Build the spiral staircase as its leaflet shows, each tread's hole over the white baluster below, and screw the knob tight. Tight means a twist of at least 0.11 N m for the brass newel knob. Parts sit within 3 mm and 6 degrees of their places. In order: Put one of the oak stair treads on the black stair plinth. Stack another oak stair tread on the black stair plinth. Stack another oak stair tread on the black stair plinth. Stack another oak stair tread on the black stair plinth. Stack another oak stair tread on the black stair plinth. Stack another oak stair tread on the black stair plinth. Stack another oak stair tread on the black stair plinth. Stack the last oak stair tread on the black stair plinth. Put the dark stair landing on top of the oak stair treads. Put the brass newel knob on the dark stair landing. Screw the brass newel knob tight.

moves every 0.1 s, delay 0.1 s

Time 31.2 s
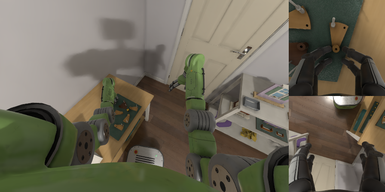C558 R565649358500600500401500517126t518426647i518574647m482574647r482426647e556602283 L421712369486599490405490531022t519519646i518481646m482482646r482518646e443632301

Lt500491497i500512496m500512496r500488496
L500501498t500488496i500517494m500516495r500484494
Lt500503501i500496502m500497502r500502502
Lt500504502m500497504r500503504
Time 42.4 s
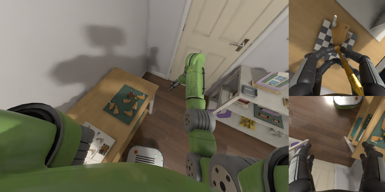C558 R566648359500600500401500517126t518426647i518574647m482574647r482426647e556603285 L334693269519598492509490401011t518514646i518487645m482493646r482503646e398623263

L502504500500501500500
hold
hold
L502506500
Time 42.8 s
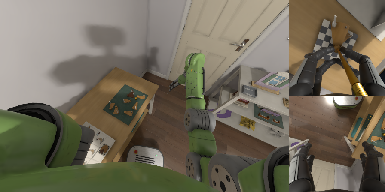C558 R566648359500600500401500517126t518426647i518574647m482574647r482426647e556603285 L334694269519598491508490401011t518514646i518487645m482493646r482503646e398623263

L502512500500498500500
L502514500
L502513500
L502510500500499501500i500522490
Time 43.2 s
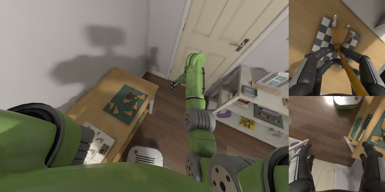C558 R566648359500600500401500517126t518426647i518574647m482574647r482426647e556603285 L334700269520598491509489401011t518515646i518487645m482493646r482503646e397623263

L502507500t500487494i500517493m500520490r500481489
L502504500t500495498i500506498m500507497r500493497
Lt500501500i500499500m500499500r500501500
Lt500501500m500499500r500501500
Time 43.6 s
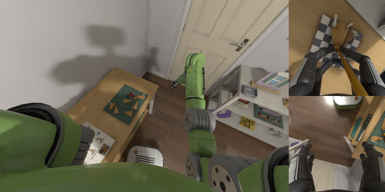C558 R566648359500600500401500517126t518426647i518574647m482574647r482426647e556603285 L334702269519598492510489401014t518516646i518487645m482492646r482504646e396624263

Lt500501500i500498500m500498500r500502500
Lt500501500i500497500m500498500
Lt500505500i500494501m500493500r500507500
Lt500507500i500493501m500489500r500513500
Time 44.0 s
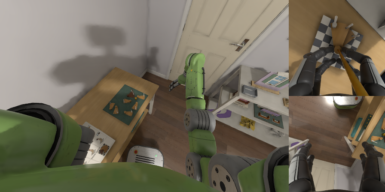C558 R566648359500600500401500517126t518426647i518574647m482574647r482426647e556603284 L334702269519598492510490401020t518519646i518483645m482489646r482507646e397624263

Lt500507500i500495501m500490500r500514500
Lt500502500m500493500
Lt500498500
hold
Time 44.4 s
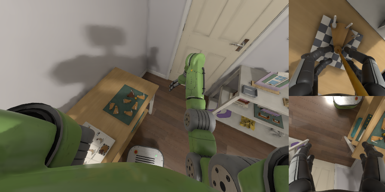C558 R566648359500600500401500517126t518426647i518574647m482574647r482426647e556603284 L334702269519598492510490401028t518523646i518479646m482479646r482520646e397624263

hold
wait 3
L501484499
L501468499
L501457499
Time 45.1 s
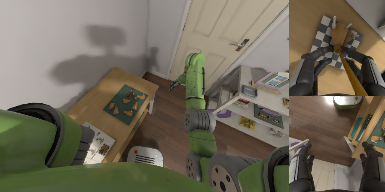C558 R566648359500600500401500517126t518426647i518574647m482574647r482426647e556603284 L334697269518598492510490401027t518522646i518479646m482479646r482521646e398624262

L502452499
L501447499
L501446499
L503446501500502499500
